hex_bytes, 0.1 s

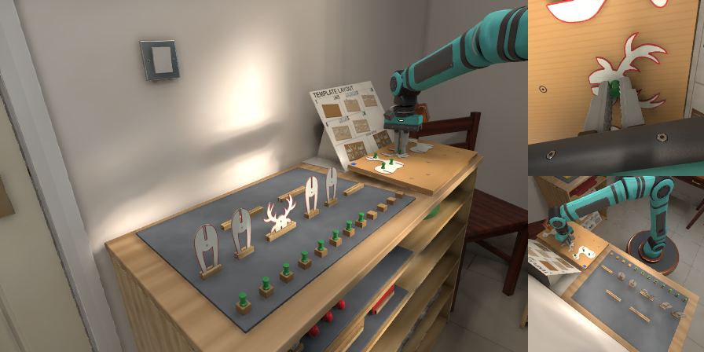R 458 322 1032, 0 100 0, -76 0 66, 11. Base. Camera 377, -2 35 94, 100 6 0

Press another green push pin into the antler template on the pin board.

7FF801825800800800FFF800800800
